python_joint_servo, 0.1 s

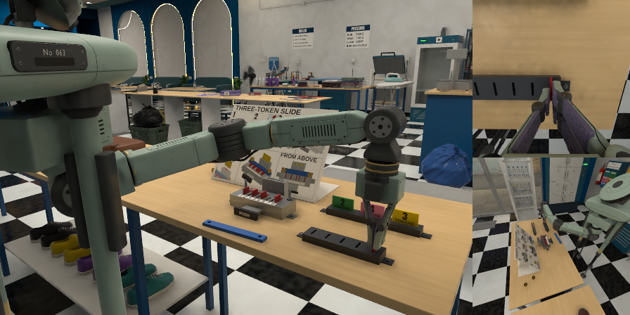R joints 45 99 84 65 84 99 -87, 355 -620 48, 0 0 -100, -41 -91 0, 3. Torso joints 574. Base. Camera -380 -508 415, 94 24 -26, 24 -97 -3
arm.servo_j([0.790, 1.730, 1.467, 1.137, 1.469, 1.731, -1.517])
arm.gripper.move(0.003)
torso.move(0.574)
base.move(0.000, 0.000, 0.000)

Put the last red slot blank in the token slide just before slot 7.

arm.servo_j([0.791, 1.734, 1.465, 1.134, 1.467, 1.735, -1.516])
arm.gripper.move(0.000)
